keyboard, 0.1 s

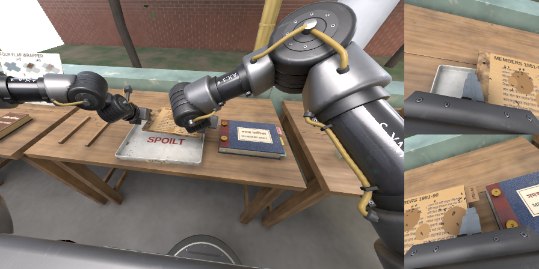R 18 394 453, 16 69 71, 98 -2 -21, 0. L -253 396 505, 12 69 72, 98 2 -18, 0. Base. Head 6 46. Camera 501, 0 72 69, 100 0 0

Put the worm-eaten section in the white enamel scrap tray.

L> s1 B -21 0 1.9
